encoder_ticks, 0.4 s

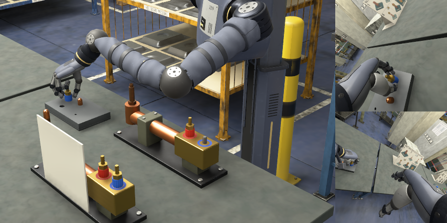R joints 113 55 -71 114 -94 100 -123, 474 -224 334, 0 0 -100, 100 0 0, 96, tips 15 -12 123, 21 106 124, 4 106 125, -13 107 122, -28 104 102. L joints 67 22 -68 89 44 -71 40, 626 15 49, 4 -1 -100, -92 38 -5, 26, tips 15 -27 124, 24 -67 125, 7 -68 125, -10 -40 66, -21 -39 60. Torso joints 652. Camera 861 1681 822, -29 -84 -46, -94 34 -1
3334,2677,1239,3347,976,3185,651,96,15,-12,123,21,106,124,4,106,125,-13,107,122,-28,104,102,2816,2293,1280,3060,2543,1236,2500,26,15,-27,124,24,-67,125,7,-68,125,-10,-40,66,-21,-39,60,652

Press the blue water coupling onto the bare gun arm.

3334,2677,1239,3347,976,3185,651,96,15,-12,123,21,106,124,4,106,125,-13,107,122,-28,104,102,2816,2293,1280,3061,2543,1236,2500,17,15,-28,124,24,-63,126,7,-61,125,-10,-40,65,-21,-39,60,652
